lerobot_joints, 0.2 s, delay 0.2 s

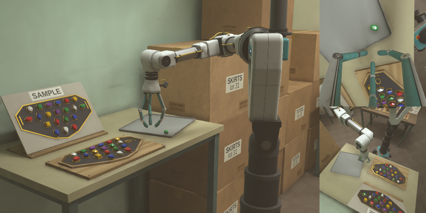R joints 72 77 -82 124 80 -83 -60, 453 -385 62, 1 1 -100, -29 96 0, 33, tips 0 -23 200, 20 11 199, -20 12 200. Torso joints 387. Base. Camera 156 1377 569, 14 -96 -23, -99 -15 0
{"j1.pos": 72.3, "j2.pos": 77.4, "j3.pos": -82.5, "j4.pos": 124.0, "j5.pos": 80.0, "j6.pos": -82.9, "j7.pos": -60.1, "grip.pos": 19, "thumb_x.pos": 0.0, "thumb_y.pos": -22.9, "thumb_z.pos": 199.9, "index_x.pos": 19.6, "index_y.pos": 11.3, "index_z.pos": 199.3, "middle_x.pos": -20.5, "middle_y.pos": 11.8, "middle_z.pos": 200.0, "t1.pos": 387.3, "forward.pos": 0.0, "left.pos": 0.0, "turn_left.pos": 0.0}

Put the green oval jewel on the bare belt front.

{"j1.pos": 68.2, "j2.pos": 88.3, "j3.pos": -84.0, "j4.pos": 127.5, "j5.pos": 78.5, "j6.pos": -76.9, "j7.pos": -77.3, "grip.pos": 19, "thumb_x.pos": 0.0, "thumb_y.pos": -22.9, "thumb_z.pos": 199.9, "index_x.pos": 19.5, "index_y.pos": 10.7, "index_z.pos": 199.2, "middle_x.pos": -21.2, "middle_y.pos": 11.7, "middle_z.pos": 200.0, "t1.pos": 387.3, "forward.pos": -0.1, "left.pos": -0.1, "turn_left.pos": 0.0}
